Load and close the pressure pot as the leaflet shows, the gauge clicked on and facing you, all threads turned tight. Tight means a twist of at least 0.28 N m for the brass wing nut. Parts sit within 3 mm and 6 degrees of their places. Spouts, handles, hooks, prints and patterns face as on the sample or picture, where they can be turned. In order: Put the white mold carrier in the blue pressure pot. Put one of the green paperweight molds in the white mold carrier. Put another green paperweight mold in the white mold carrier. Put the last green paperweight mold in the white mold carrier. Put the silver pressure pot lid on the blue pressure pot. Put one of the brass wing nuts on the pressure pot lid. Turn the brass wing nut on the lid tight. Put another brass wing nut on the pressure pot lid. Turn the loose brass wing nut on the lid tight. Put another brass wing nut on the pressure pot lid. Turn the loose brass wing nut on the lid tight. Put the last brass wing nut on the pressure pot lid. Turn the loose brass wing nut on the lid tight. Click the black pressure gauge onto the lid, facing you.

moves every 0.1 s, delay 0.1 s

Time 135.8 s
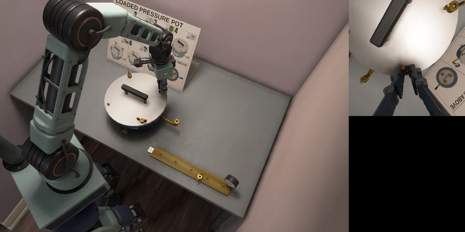C562 R486732407500600500471500596016e446601358

hold
hold
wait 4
R500499500500501500516
hold
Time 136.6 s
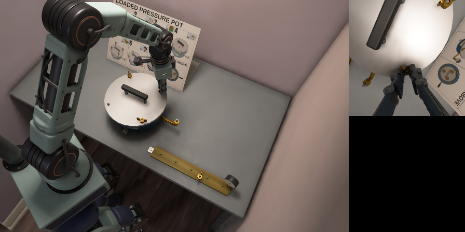C562 R486732407500600500473500596017e446601358

R500499500
hold
hold
R500500500
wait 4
R500501500
hold
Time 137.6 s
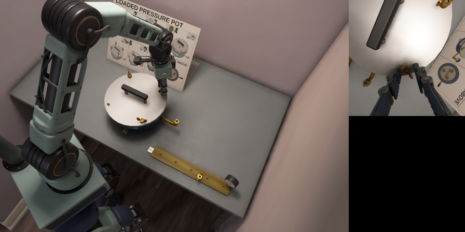C562 R486732407500600500474500597032e446601358

hold
hold
R500493500
R500484500
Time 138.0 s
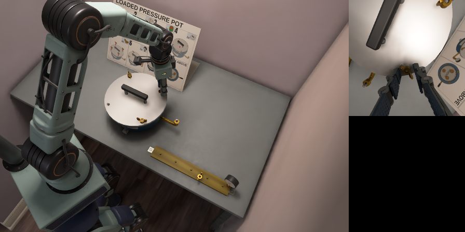C562 R486731407500600500474500597032e446600358

R501470498500501500500
R503462493500503500500
R510473477500507500500
R517492460500510501500
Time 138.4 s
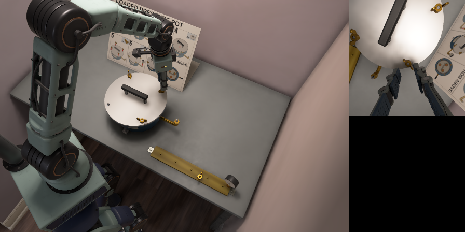C562 R488718403501600500479500598032e442595350

R521507452500511501500
R522514451499512500500
R522516452499512500500
R522516452500511500523
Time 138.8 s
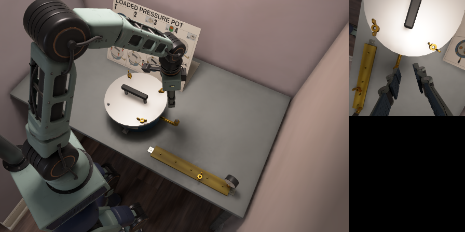C562 R497723383500600500496500600032e445594344

R522516450500512500500
R521516451499512500500
R522516452499511500500
R522517452500511499500
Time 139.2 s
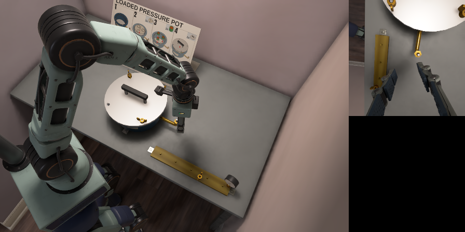C562 R507730361499600500513500599055e452595340

R522516451500512499500
R521516451499512500500
R522516452499512500500
R522517452500512500500
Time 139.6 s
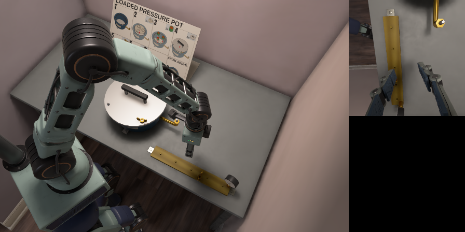C562 R516737340500600500531500595055e461599335

R519519457500511499500
R516522465499510499500
R510521479499506499500
R503517492500503500500
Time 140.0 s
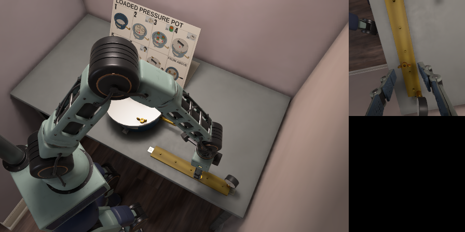C562 R523746325500600500544500590055e471605330

R500509499
R500503501
hold
hold
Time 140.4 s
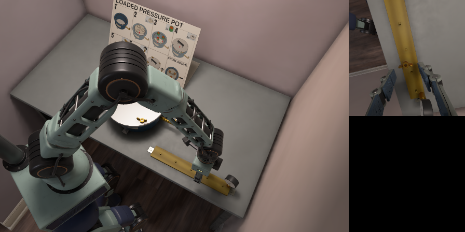C562 R523748325500600500545500589055e473606330

R500505499500504500500
R500512499499507500500
R500519499499508500500
R499522499500508500500
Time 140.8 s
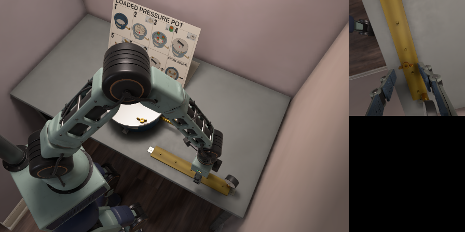C562 R523753325500600499552501586055e476609331

R499518499
R500512500
hold
hold
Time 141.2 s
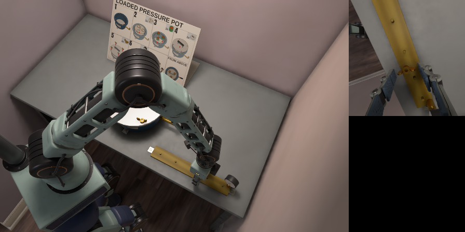C562 R523759324500600500555500583055e480613331

hold
R499500500500500500474
hold
R500500500
hold
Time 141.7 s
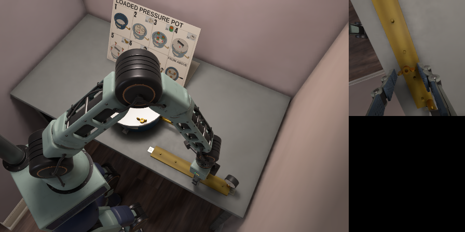C562 R523759324500600500555500583042e479612331

hold
hold
hold
hold
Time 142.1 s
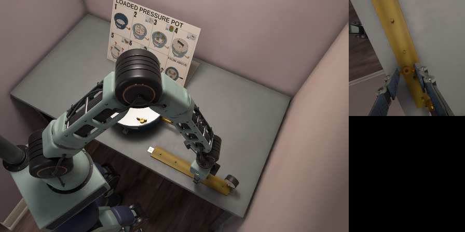C562 R523759324500600500555500583039e479612331

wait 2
R500493500
R500484500
R497470502500494500500
R493459505500487500500
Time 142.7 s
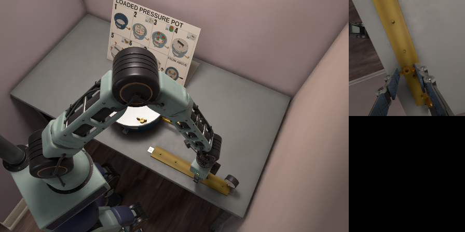C562 R523754324500600500555500584039e475608331

R483455512500478500500
R473460519500470500500
R465469527500466500500
R460479530499467501500
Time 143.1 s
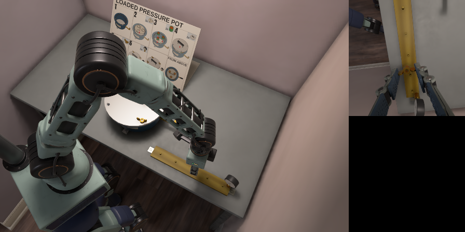C562 R514736331501600500521500598039e457595329

R457485532499466501500
R456488532500466501500
R455488533500466501500
R456488533500467501500
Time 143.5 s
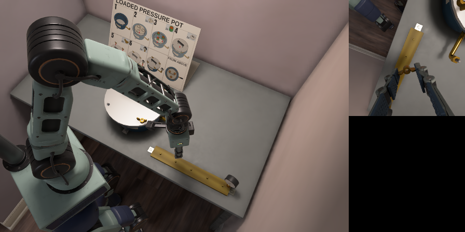C562 R495729344501600499470501596039e442589328

R457488533500467501500
R456488532501466501500
R456488532501466501500
R456488533500466501500
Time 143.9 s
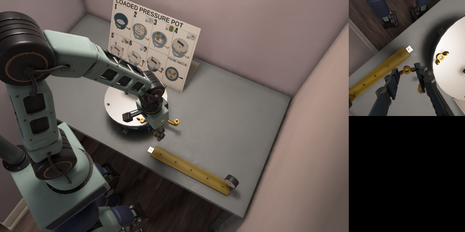C562 R476724358501600500428501569039e430585325

R456489533500467501500
R455489534500467502500
R456488533500467502500
R457488533501467501500
